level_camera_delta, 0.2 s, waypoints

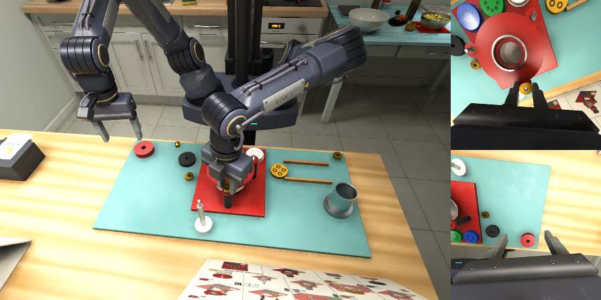R -287 452 478, 0 100 0, -100 0 -6, 78. L -9 515 356, 0 100 0, 81 0 -59, 26. Base. Camera 1495, -2 73 68, 100 3 0

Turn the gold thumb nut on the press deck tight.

R500500500500500500500 L501501500500500499511 B500500500
